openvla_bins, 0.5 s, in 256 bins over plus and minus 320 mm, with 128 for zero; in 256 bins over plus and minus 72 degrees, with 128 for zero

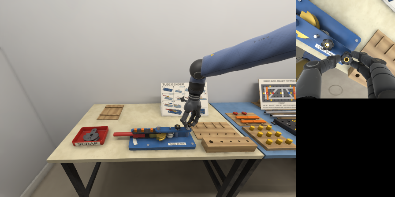R 256 158 696, 1 89 45, 85 -24 46, 26, tips 0 -24 176, 15 24 178, -15 24 177. Base. Camera 585, 0 -90 -44

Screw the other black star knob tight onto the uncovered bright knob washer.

128 132 130 128 128 128 18 128 128 128 128 128 128 128 128 128 128 128 128
